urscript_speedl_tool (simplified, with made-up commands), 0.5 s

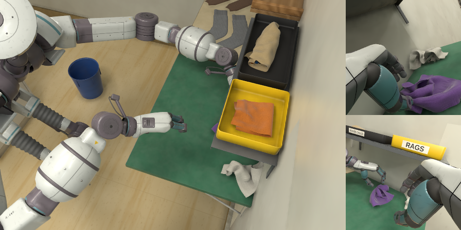R -17 883 551, 40 86 33, 92 -38 -12, 49, tips 21 23 153, 30 93 155, 6 93 154. L 284 1035 712, 18 88 -43, -35 47 81, 49, tips 21 -23 153, 30 -92 154, 6 -93 154. Base. Camera 1918, -1 83 56, 100 1 0

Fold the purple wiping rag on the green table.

right: speedl(in_tool([0.000, 0.000, 0.000, 0.00, 0.00, 0.00]), a=5)
right: rq_move(149)
right: set_thumb([0.000, 0.000, 0.000])
right: set_index([0.000, 0.000, 0.000])
right: set_middle([0.000, 0.000, 0.000])
left: speedl(in_tool([-0.005, -0.009, 0.007, 0.01, 0.00, 0.02]), a=5)
left: rq_move(151)
left: set_thumb([0.000, 0.000, 0.000])
left: set_index([0.000, 0.000, 0.000])
left: set_middle([0.000, 0.000, 0.000])
set_base([0.000, 0.000, 0.000])
